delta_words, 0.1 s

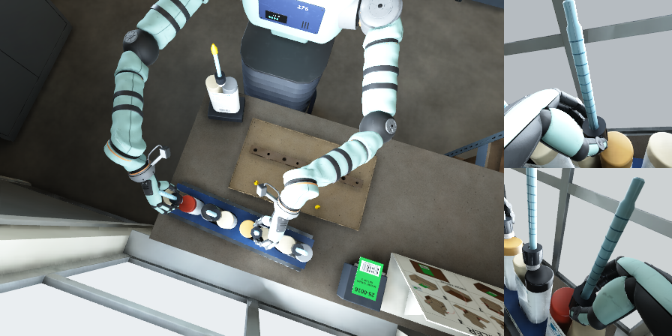R -215 818 88, 46 89 -4, -9 1 -100, 24, tips 13 22 104, 18 57 105, 4 58 105. L 13 820 -4, -56 82 -6, -11 0 99, 23, tips 15 -21 104, 19 -58 105, 3 -56 104. Base. Camera 1061, 0 98 21, 100 0 0

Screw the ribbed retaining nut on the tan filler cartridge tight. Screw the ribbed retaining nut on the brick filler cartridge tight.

R down 1 away 2 cw 22 close 15t502524491i499485495m500491497 L near 1 cw 18 close 15t501473490i498519493m500506498 B500500500
